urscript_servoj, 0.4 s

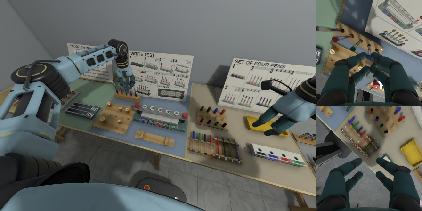R joints 142 67 -125 119 112 -94 87, 391 -278 258, 0 0 -100, 76 -65 0, 30, tips 19 -23 131, 19 23 131, -19 24 131, -19 -23 131. L joints 93 46 -95 66 -87 88 -40, 579 333 142, 0 0 -100, 50 -87 0, 7, tips 19 11 131, 19 -12 132, -19 -6 132, -19 8 131. Torso joints 653. Base. Head 15 50. Camera 128 20 567, 62 17 -77, 26 -97 0
servoj([2.4818, 1.1769, -2.1829, 2.0829, 1.9630, -1.6332, 1.5201]) # right
rq_move(187) # right
set_thumb([0.019, -0.023, 0.131]) # right
set_index([0.019, 0.023, 0.131]) # right
set_middle([-0.019, 0.024, 0.131]) # right
set_ring([-0.019, -0.023, 0.131]) # right
servoj([1.6315, 0.7988, -1.6582, 1.1555, -1.5140, 1.5427, -0.6946]) # left
rq_move(239) # left
set_thumb([0.019, 0.011, 0.131]) # left
set_index([0.019, -0.012, 0.132]) # left
set_middle([-0.019, -0.006, 0.132]) # left
set_ring([-0.019, 0.008, 0.131]) # left
set_torso([0.653])
set_base([0.000, 0.000, 0.0000])
set_head([0.2630, 0.8711])

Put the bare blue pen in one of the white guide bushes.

rq_move(186) # right
set_thumb([0.019, -0.023, 0.132]) # right
set_index([0.019, 0.024, 0.131]) # right
set_middle([-0.019, 0.023, 0.131]) # right
servoj([1.6590, 0.7978, -1.6492, 1.1524, -1.5080, 1.5768, -0.6962]) # left
rq_move(255) # left
set_thumb([0.019, 0.002, 0.128]) # left
set_index([0.019, 0.002, 0.125]) # left
set_middle([-0.019, 0.007, 0.124]) # left
set_ring([-0.019, -0.004, 0.125]) # left
set_base([0.000, 0.000, 0.0001])
set_head([0.2627, 0.8698])
